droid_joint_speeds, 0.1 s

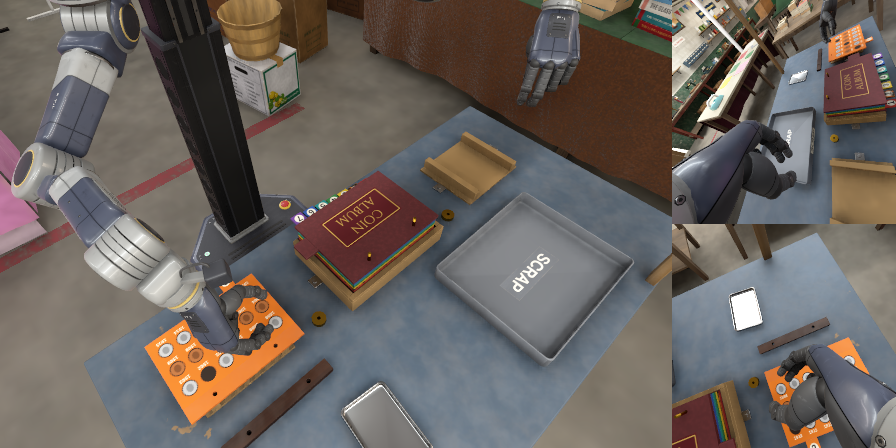R joints 45 69 -58 57 71 -85 61, 618 -283 130, -10 74 -67, 61 -48 -63, 37, tips 15 21 124, 24 73 125, 6 73 125, -10 40 66, -21 39 59. L joints 35 89 -49 35 86 -91 -56, 648 315 262, 0 0 -100, -57 82 0, 19, tips 15 -30 124, 23 -64 126, 6 -64 125, -10 -40 66, -22 -39 60. Torso joints 571. Base. Camera 926 -382 727, -48 40 -79, 66 75 -2

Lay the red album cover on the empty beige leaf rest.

[0.05, -0.05, 0.06, 0.05, 0.09, -0.12, 0.15, 0.61, 0.000, 0.000, 0.000, 0.000, 0.000, 0.000, 0.000, 0.000, 0.000, 0.000, 0.000, 0.000, 0.000, 0.000, 0.000, -0.01, 0.00, 0.00, -0.01, 0.00, 0.00, -0.01, 0.80, 0.000, 0.000, 0.000, 0.000, 0.000, 0.000, 0.000, 0.000, 0.000, 0.000, 0.000, 0.000, 0.000, 0.000, 0.000, 0.000, 0.000, 0.000, 0.00]
